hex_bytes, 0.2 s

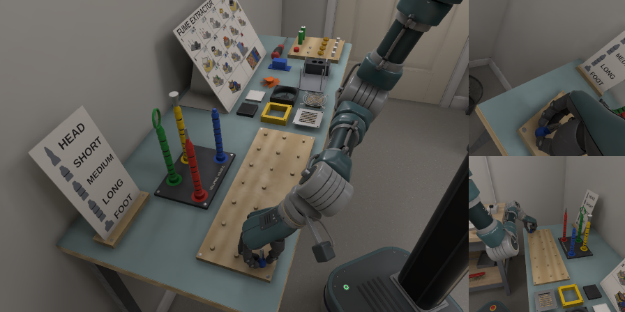R 16 636 352, 0 100 1, -100 0 -2, 12, tips 15 34 125, 24 61 125, 6 60 126, -10 40 66, -22 39 59. Base. Camera 1487, -5 69 72, 100 7 0

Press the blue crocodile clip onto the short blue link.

800800800800800800FFF8148A07BE7ED7B87E28017BB7D28007FF7D78098007DA800800800
